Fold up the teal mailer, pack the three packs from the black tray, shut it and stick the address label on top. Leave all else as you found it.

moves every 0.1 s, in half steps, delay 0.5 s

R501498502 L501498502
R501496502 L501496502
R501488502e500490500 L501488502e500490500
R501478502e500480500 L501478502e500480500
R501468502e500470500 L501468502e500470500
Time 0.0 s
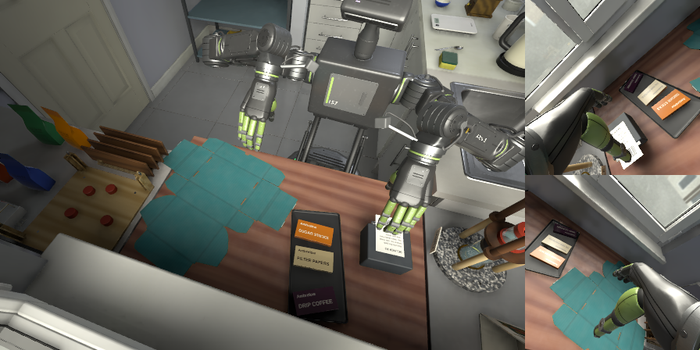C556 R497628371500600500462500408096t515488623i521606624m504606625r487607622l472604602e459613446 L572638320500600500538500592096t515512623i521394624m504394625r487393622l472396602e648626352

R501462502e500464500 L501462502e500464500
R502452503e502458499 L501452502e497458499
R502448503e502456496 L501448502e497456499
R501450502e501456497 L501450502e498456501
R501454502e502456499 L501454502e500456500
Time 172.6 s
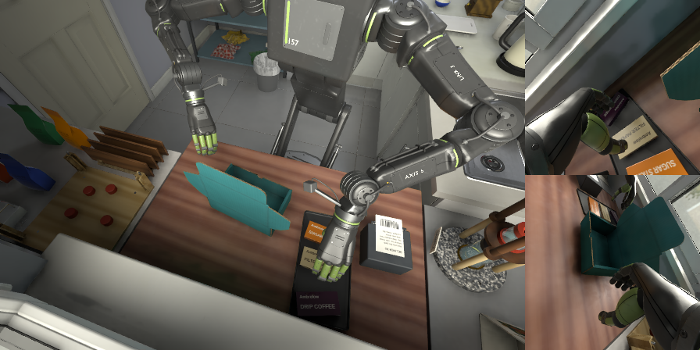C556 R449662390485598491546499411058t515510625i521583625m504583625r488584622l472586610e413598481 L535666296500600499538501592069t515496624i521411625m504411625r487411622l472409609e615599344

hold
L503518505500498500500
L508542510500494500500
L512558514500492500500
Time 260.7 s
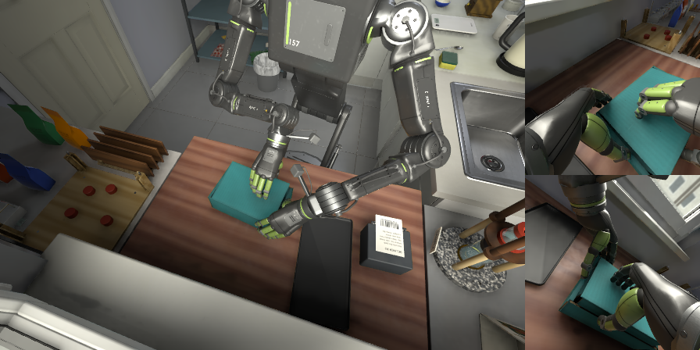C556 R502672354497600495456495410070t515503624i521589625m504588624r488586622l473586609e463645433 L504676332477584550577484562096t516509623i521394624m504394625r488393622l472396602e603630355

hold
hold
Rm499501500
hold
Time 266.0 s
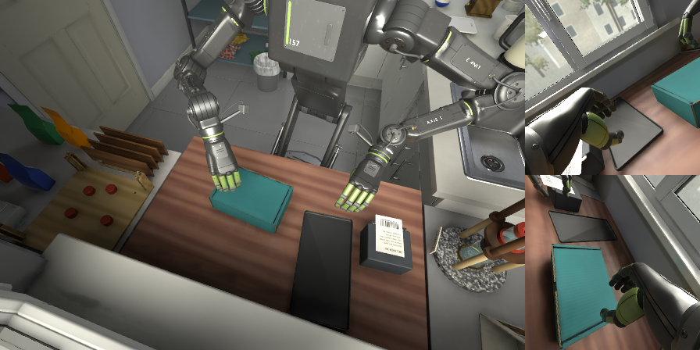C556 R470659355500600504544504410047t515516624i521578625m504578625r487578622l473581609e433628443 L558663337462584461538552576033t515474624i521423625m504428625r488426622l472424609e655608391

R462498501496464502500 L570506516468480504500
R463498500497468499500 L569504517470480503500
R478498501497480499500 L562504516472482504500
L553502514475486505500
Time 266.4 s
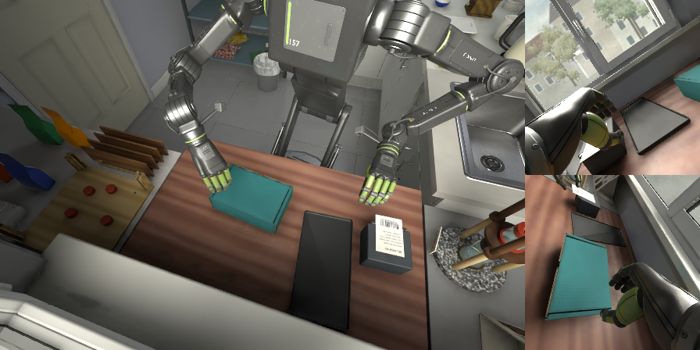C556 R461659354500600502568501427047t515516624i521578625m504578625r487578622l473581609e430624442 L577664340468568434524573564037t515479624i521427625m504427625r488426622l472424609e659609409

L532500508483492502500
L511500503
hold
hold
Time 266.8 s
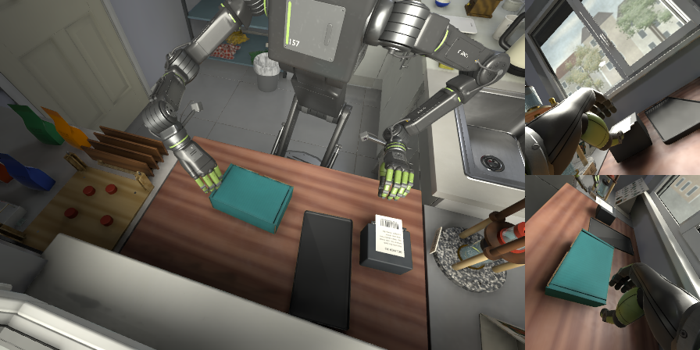C556 R455659354500600500581500441047t515516624i521578625m504578625r487578622l473581609e430622440 L590664342476553419514585551037t515479624i521427625m504427625r488426622l472424609e658612420

hold
hold
L499498503
L497498504
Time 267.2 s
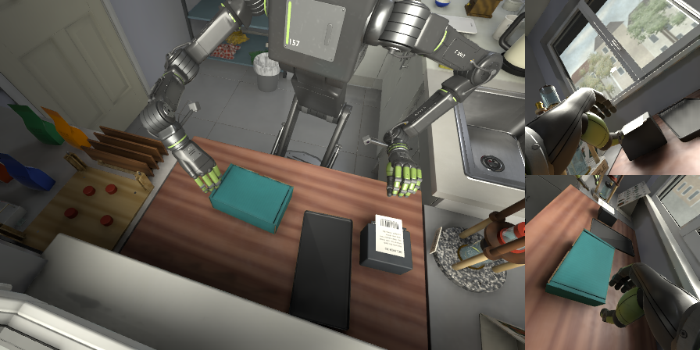C556 R455659354500600500581500441047t515516624i521578625m504578625r487578622l473581609e430622440 L594664343478547414512588545037t515479624i521427625m504427625r488426622l472424609e657613422

R498498501
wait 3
L496516489t500495500i500510500m500505500r500506500l500506500
L493534474
L492540465t500495500i500505500m500505500r500506500l500506500
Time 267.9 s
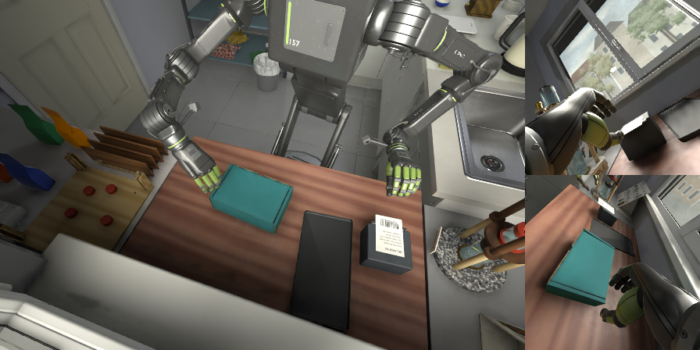C556 R455659354500600500581500441047t515516624i521578625m504578625r487578622l473581609e430622440 L594664343478547414511588545037t515479624i521427625m504427625r488426622l472424609e657613422

L493538463t500495500i500503500m500505500r500506500l500505500
L492526461t500496500m500505500l500504500
L489510460m500501500
L489500460t501490497i500506498m500502499
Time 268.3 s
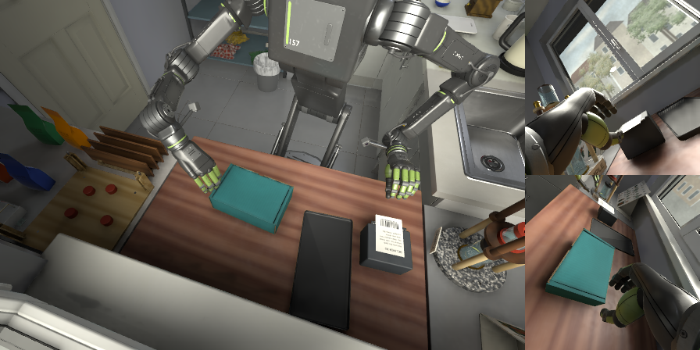C556 R455659354500600500581500441047t515516624i521578625m504578625r487578622l473581609e430622440 L593668340478546414511589545028t515476624i521434625m504431625r488431622l472429609e655617421

L490498465t500496499i500502499m500501500
L494498481t500492498i500504499m500503500
L498498496t501492497i500504499m500503499
Lt500504501i500496501m500499500
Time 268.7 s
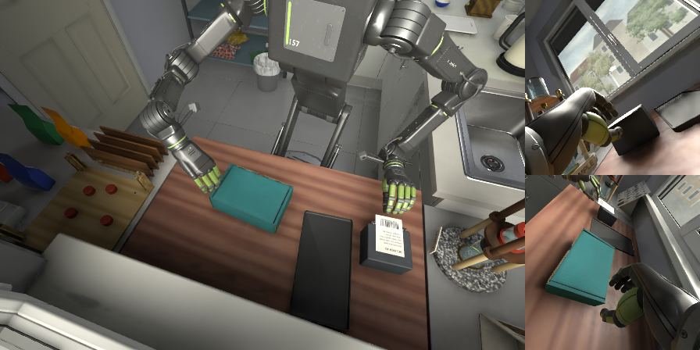C556 R455659354500600500581500441047t515516624i521578625m504578625r487578622l473581609e430622440 L591674331478546414511589545019t515471625i521437625m504436625r488436622l472434609e651624417

hold
Lt499508503m500498501
hold
Lt500497500i500504500m500504500r500506500l500505500
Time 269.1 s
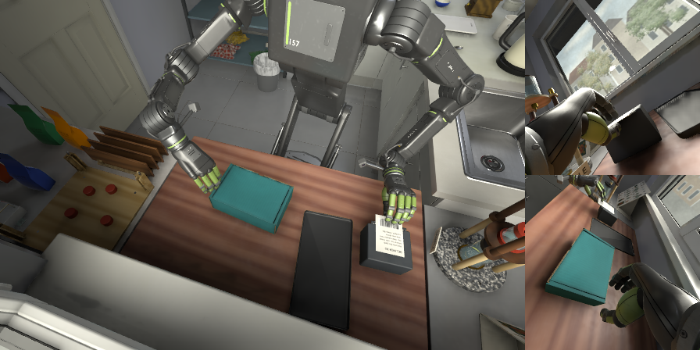C556 R455659354500600500581500441047t515516624i521578625m504578625r487578622l473581609e430622440 L590674326478547414511588545004t516461621i521443624m504439624r488436622l472434609e650626415

Lt500494500m500505500
Li500505500m500505500r500506500l500505500
Lt500496500i500505500m500505500r500506499l500505500
Lt500496500i500505500m500505500r500506500l500505500
Lt500496500i500505500m500505500r500505500l500505500
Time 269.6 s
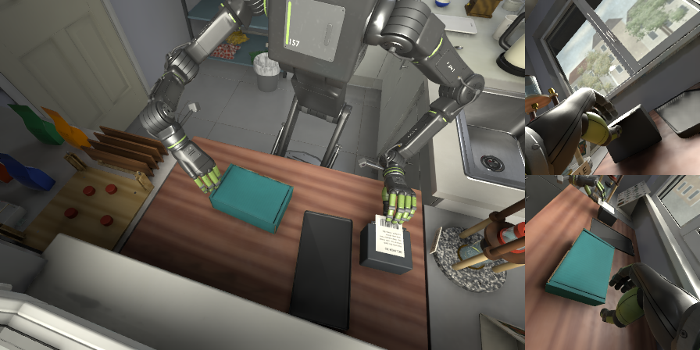C556 R455659354500600500581500441047t515516624i521578625m504578625r487578622l473581609e430622440 L590674326478547414511588545017t515469624i521437625m504437625r488437622l472434609e650626415

Lt500496500i500505500m500505500l500505500
Lt500497499i500501499m500501499l500505500
Lt501490496i500504498m500502498r500502499
Lt502484493i499507496m500503497r500503499
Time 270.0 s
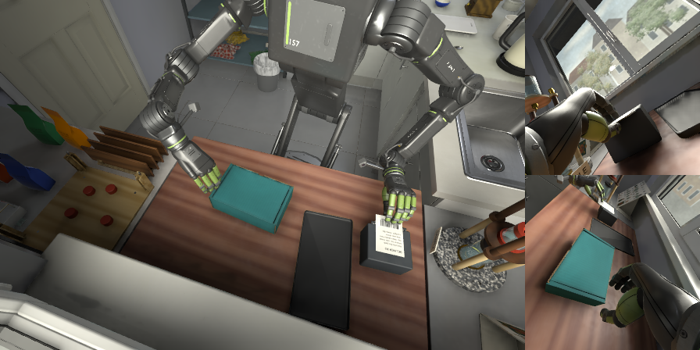C556 R455659354500600500581500441047t515516624i521578625m504578625r487578622l473581609e430622440 L590674326478547414511588545004t515463624i521443625m504444625r488445622l472441609e650626415

L500494504t502484494i499508497m500504498r500503498
L501484511m501505498
L504474520i500508497r501504498
L507466530498498501500t501487495i500510496r501503499l500501500
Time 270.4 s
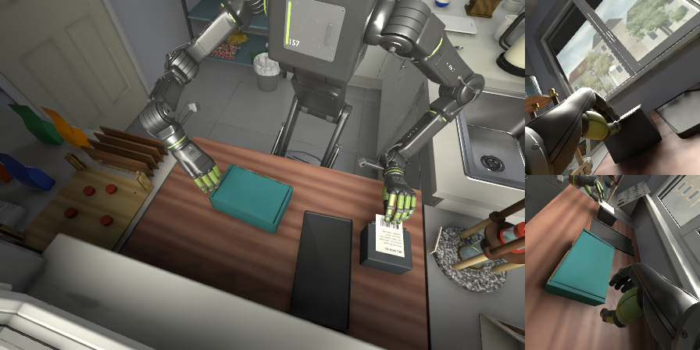C556 R455659354500600500581500441047t515516624i521578625m504578625r487578622l473581609e430622440 L590674326478547414511589545001t515461625i521446626m504446626r488448622l472447609e650626415

L508458535494498501500t501488495m500504498
L508448535492500502500
L500440534490502503500
L487434530488502502500
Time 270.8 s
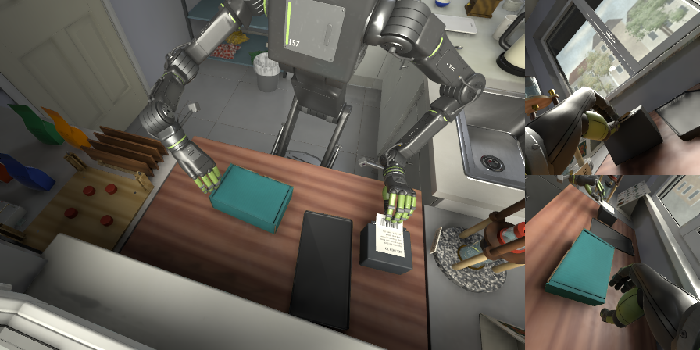C556 R455659354500600500581500441047t515516624i521578625m504578625r487578622l473581609e430622440 L590672327478547414512588545000t515457623i520446625m504447625r487449621l472448609e652623415

L459442520488504502500
L427464504492506502500
L404482491496508502500
L397490486498510501500
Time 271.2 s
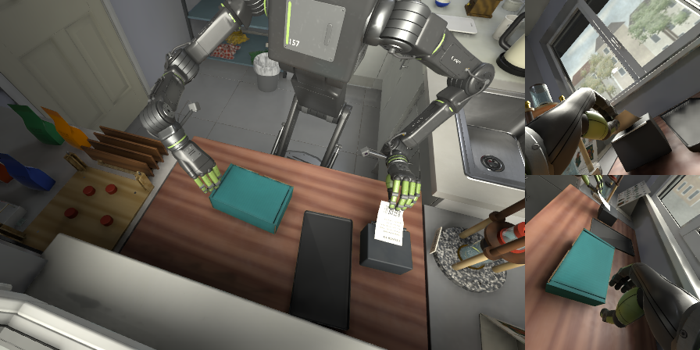C556 R455659354500600500581500441047t515516624i521578625m504578625r487578622l473581609e430622440 L592661335477542412510591541000t516457623i521446625m504447625r488451621l472449609e656616419

L397494486498510501500
L397494488498510501500
L397494488498510501500
L397496488498510501500
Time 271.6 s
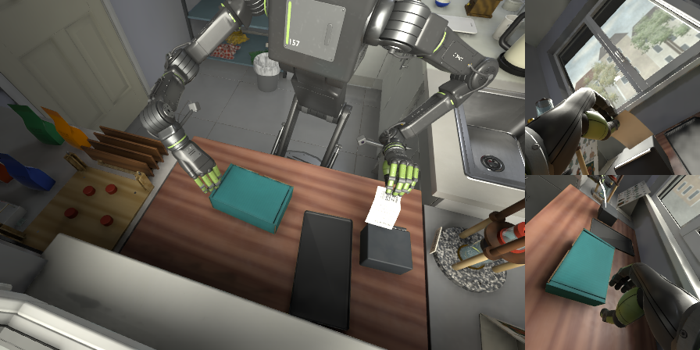C556 R455659354500600500581500441047t515516624i521578625m504578625r487578622l473581609e430622440 L581652337475537411510593535000t516457623i521446625m504447625r488451621l472449609e653622419

L397496488498508501500
L398494490498508501500
L399494499500508500500
L398496510502506499500
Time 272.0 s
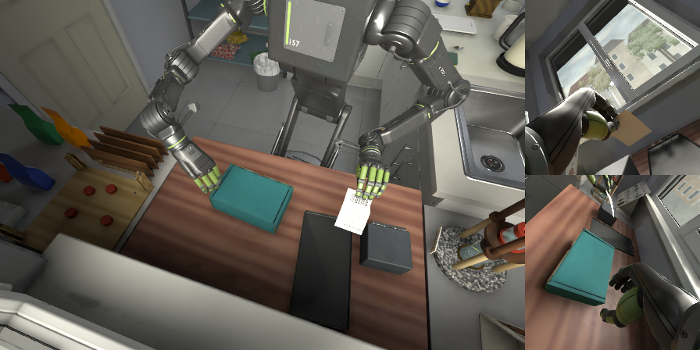C556 R455659354500600500581500441047t515516624i521578625m504578625r487578622l473581609e430622440 L558651334469536412512593534000t516457623i521446625m504447625r488451621l472449609e640638416

L399496524
L403496535502500499500
L408496544504498498500
L407494547504498500500e419518506
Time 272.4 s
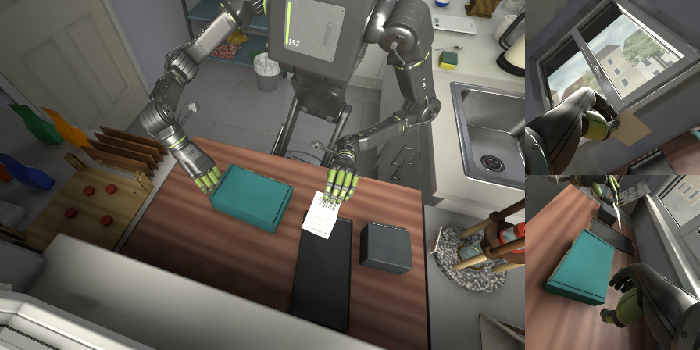C556 R455659354500600500581500441047t515516624i521578625m504578625r487578622l473581609e430622440 L535650331464534413513594532000t516457623i521446625m504447625r488451621l472449609e623650413

L407494547504498500500t501489496m500505498e426512474
L410498545504498498500e428508464
L422498541504498498500e430506484
L439496534504498498500
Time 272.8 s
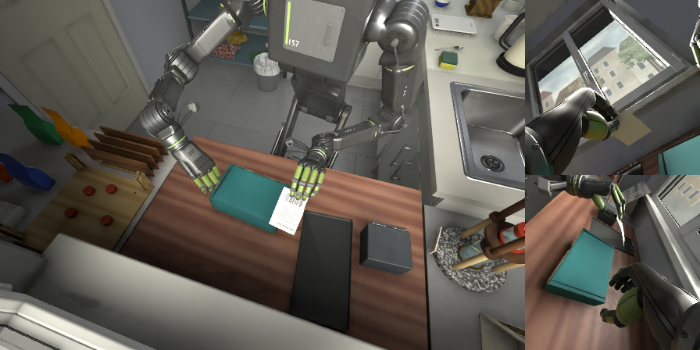C556 R455659354500600500581500441047t515516624i521578625m504578625r487578622l473581609e430622440 L511650338464537414515593534000t516457623i521446625m504447625r488451621l472449609e604658416

L461496521
L485498510
hold
hold
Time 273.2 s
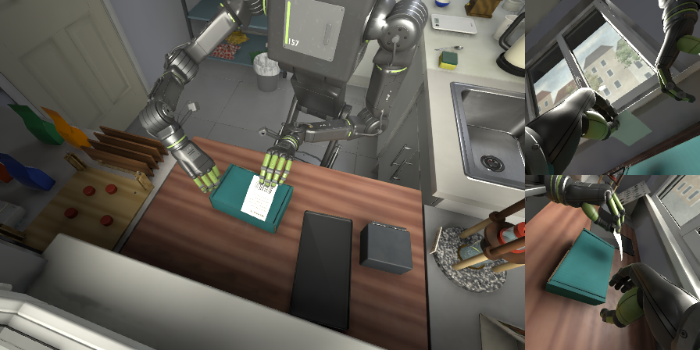C556 R455659354500600500581500441047t515516624i521578625m504578625r487578622l473581609e430622440 L491650347466539415515592537000t516458623i521447625m504447625r488451621l472449609e587660412

hold
hold
hold
L504498500
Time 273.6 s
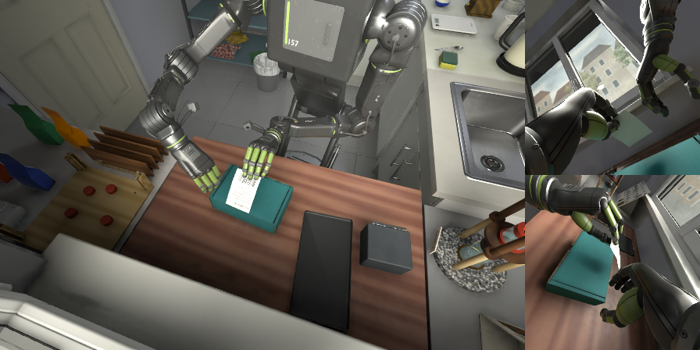C556 R454659354500600500581500441047t515516624i521578625m504578625r487578622l473581609e430622440 L486649350466540415515591537000t516458623i521447625m504447625r488451621l472449609e582660413

hold
L504498500
hold
hold
L508514510504500500500
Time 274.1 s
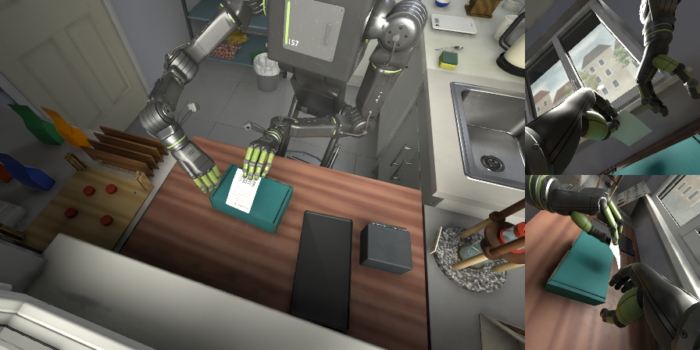C556 R454659354500600500581500441047t515516624i521578625m504578625r487578622l473581609e430622440 L486650350466541415515591538000t516458623i521447625m504447625r488451621l472449609e582660413

R505498502 L511530519510500497500
R521502497502498504500 L513538525513500495500
R540506494505498504500 L514538526515500494500
R554508491506498506500 L514536526517500493500
R558510489505500509500 L513534525517500493500
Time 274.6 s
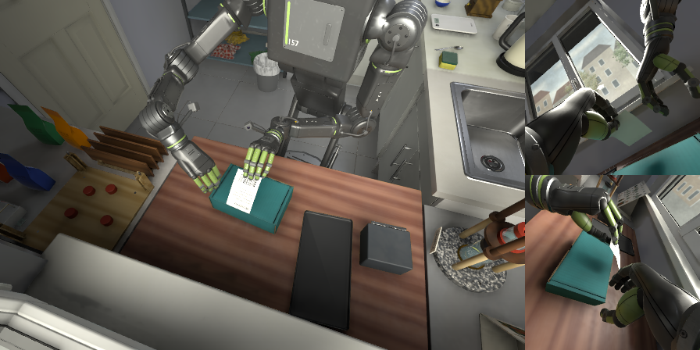C556 R454659354500600500581500441047t515516624i521578625m504578625r487578622l473581609e430621440 L486650350466541415515591538000t516458623i521447625m504447625r488451621l472449609e583660414

R558510489505500509500 L511532519515500494500
R556510490506498506500 L509526516515500494500
R556512490506498506500 L508516510
R552516490504498507500
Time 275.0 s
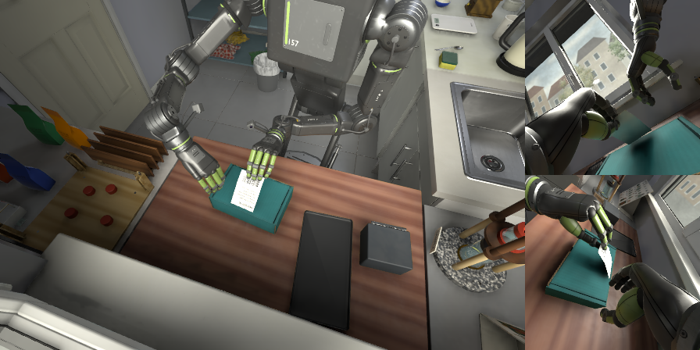C556 R461661353497600502582504442047t515516624i521578625m504578625r487578622l473581609e432622436 L489660356468552421520585549000t516458623i521447625m504447625r488451621l472449609e586660420

R536524494503500505500
R520532498502500504500
R509534500
R503530501
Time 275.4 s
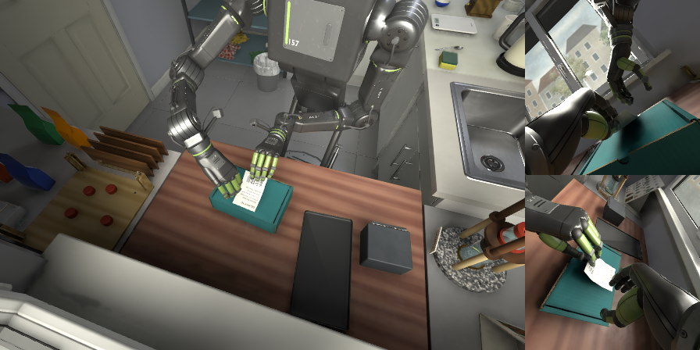C556 R472663351492600506582510443047t515516624i521578625m504578625r487578622l473581609e437623430 L491666360471561426523579557000t516458623i521447625m504447625r488451621l472449609e587660424

R501524502
R501518502
R499514503
R499512503
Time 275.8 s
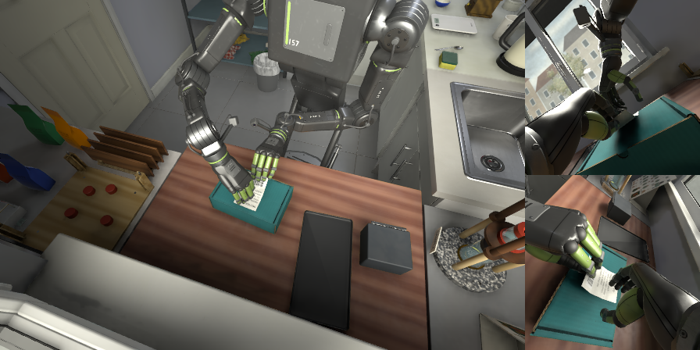C556 R478670350488599508581514444047t515516624i521578625m504578625r487578622l473581609e441626428 L491666360471561427523579557000t516458623i521447625m504447625r488451621l472449609e587660424

Ri500502501m500502501
Ri500503501m500503501
Lt500491497i499507497m500504498
Ri500504501 Lt500497499i500502499m500501499
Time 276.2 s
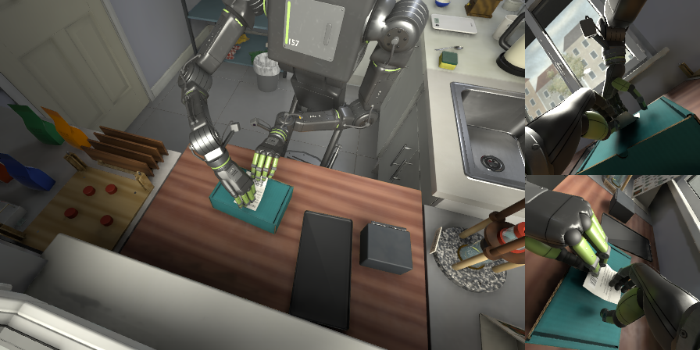C556 R479673349489599507582513444045t515516624i521576625m504576625r487578622l473581609e441627429 L491666360471561426523579557000t516458624i521447625m504447625r488451621l472449609e587660424

Rm500504501 Lt500501500i500499500m500499500r500499500l500499500
Ri500505501 Lt500503500i500497500m500497500r500496500l500496500
Lt500505500i500495500m500495500r500494500l500494500
Ri500506501m500504502 Lt500512500i500490500m500490500r500486501l499487500
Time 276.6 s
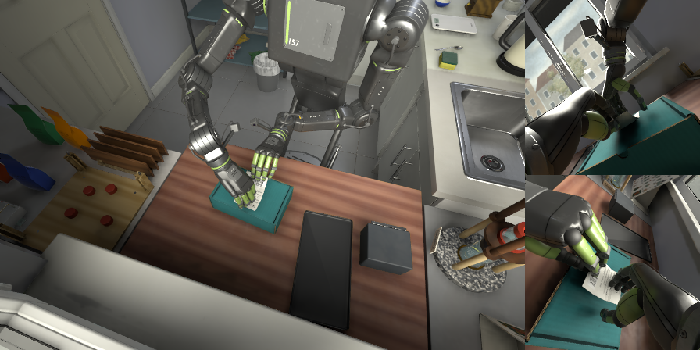C556 R479673349490599507582512444045t515516624i521575625m504576625r487578622l473581609e441627429 L491666360471561426523579557000t516458624i521447625m504447625r488451621l472449609e587660424

Lt500513500l500490500
Lt500511500i500494501r499491501l500492500
Ri500506501 Lt499507500l500495500
Ri500507501m499504502 Ll500497500
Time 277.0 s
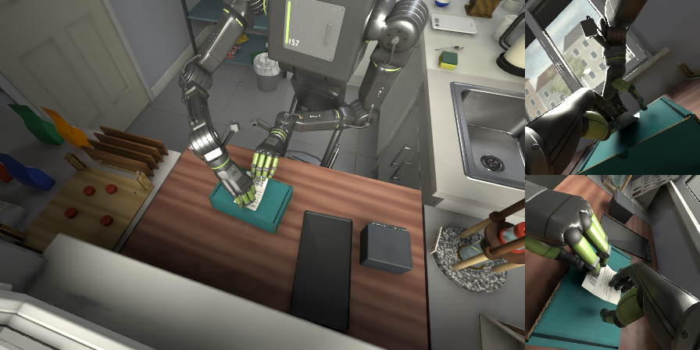C556 R479673349490599507582512444046t515516624i521576625m504577625r487578622l473581609e441627429 L491666360471561426523579557000t515460624i521445625m504445625r488449620l473447609e587660424

hold
Rm499505501 Lt499500500
Ri500508500 Lt499498500
Lt499497500
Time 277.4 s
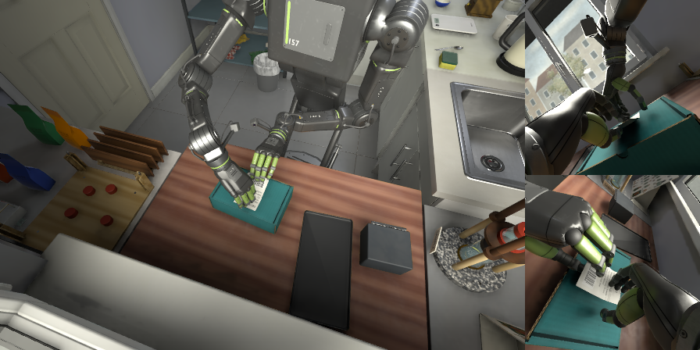C556 R479673349490599507582512444046t515516624i521576625m504577625r487578622l473581609e441627429 L491666360471561426523579557023t516474624i521436625m504436625r488436622l472435609e587660424

Lt499497500
Ri500508500 Lt500497500
hold
Lt500498500
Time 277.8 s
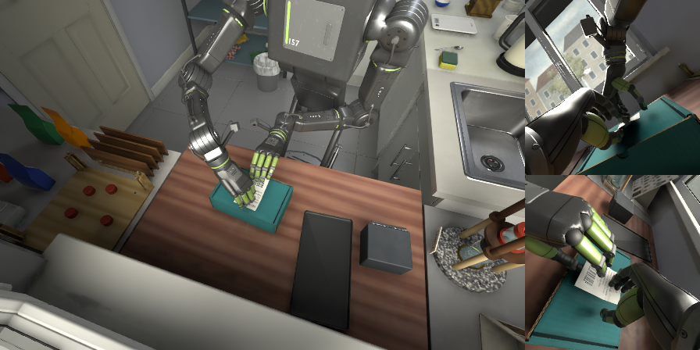C556 R478673349490599507582512444046t515516624i521576626m504577625r487578622l473581609e441627429 L491666360471561426523579556026t515476624i521435626m504436625r487435622l472433609e587660424

hold
Ri500507501
Rm500504502 L506496511
L514494526
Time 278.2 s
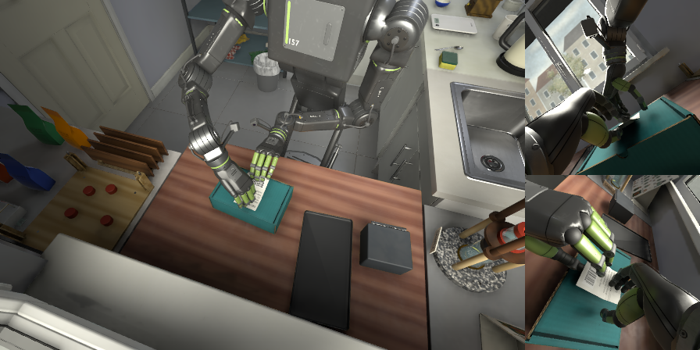C556 R478673349490599507582512444047t515516624i521577625m504578625r487578622l473581609e441627429 L491666360471561426523579557022t515473624i521435626m504436625r487435622l472433609e587660424

L521486543
Ri499506501 L524476553
L532468558
R496514505i498504500 L543468549
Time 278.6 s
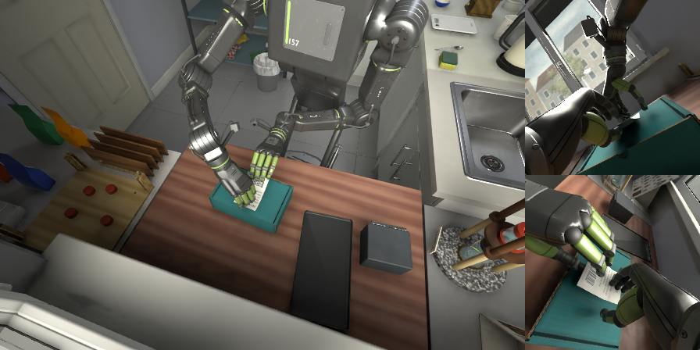C556 R478673349490599507582512444047t515516624i521578625m504578625r487578622l473581609e441627429 L491666360471561426523579557021t515471624i521435626m504436625r487435622l472433609e587660424

R498502505i498502500 L559478520
R500488509i499501500e489490501 L574486494498502501500
R509482520i500498500m500500501 L582488480498504501500
R516484533i501495499m500498499 L584488479498504501500
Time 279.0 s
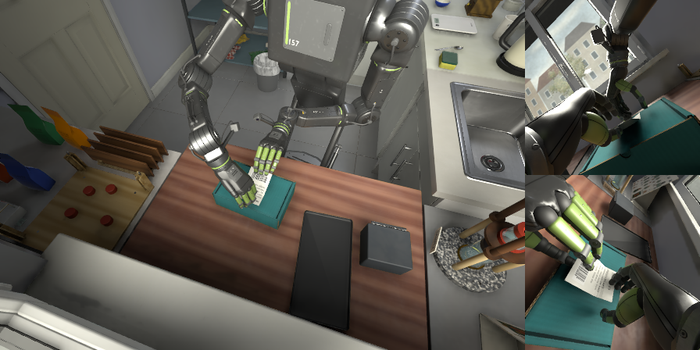C556 R479672349490599507582512444050t515516624i521581626m504579626r487578622l473581609e441627429 L496662370471561426523579557020t515471624i521435626m504436625r487435622l472433609e593658430

R518496536m500497498 L584488483498504501500
R515508531m500497498 L583490484496502502500
R510518518i500499500 L571492484496502502500
R501522506 L554492486498502501500
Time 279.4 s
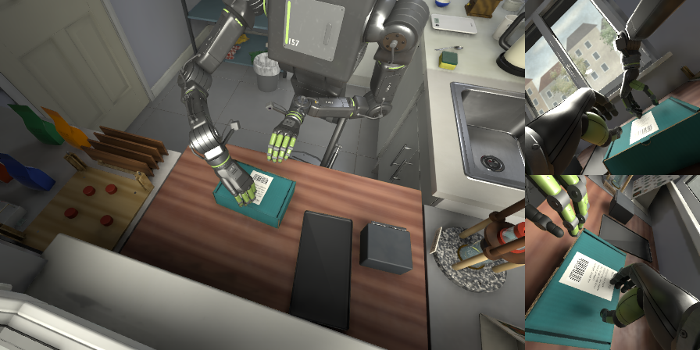C556 R479671351489599508582513444052t514516624i520583626m504582627r487578622l473581609e439626430 L509659372470561427524580556020t515471624i521435626m504436625r487435622l472433609e609655430

R498514501 L532494492
hold
R498494505i500501501m500501501
R501480511
